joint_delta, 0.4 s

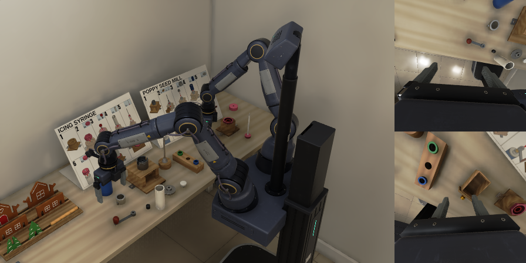R joints -16 33 -5 110 -25 44 0, 424 -140 925, 0 -1 -100, 52 -85 0, 56. L joints 17 18 -21 84 -11 68 -33, 400 501 1042, 0 0 -100, 0 -100 0, 110. Torso joints 540. Base. Camera -676 1398 2322, 49 -64 -59, -80 -60 1

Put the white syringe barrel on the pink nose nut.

R393555548466503526549500 B500500500
